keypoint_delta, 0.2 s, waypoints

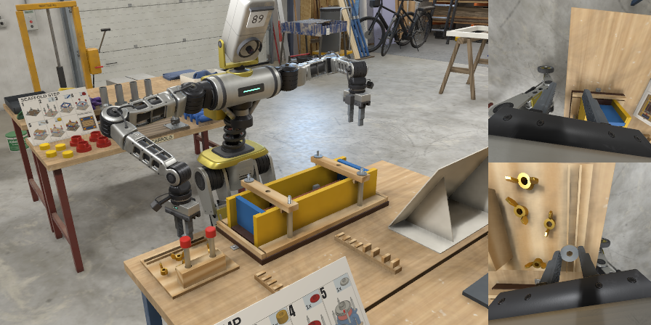R -221 746 1211, 0 100 -1, -77 1 64, 32. L 424 573 1745, 0 100 0, 45 0 -89, 50. Base. Camera 1604, -2 39 92, 100 5 0

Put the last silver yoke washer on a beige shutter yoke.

R538470499476500521524500481 L500500500 B500500500
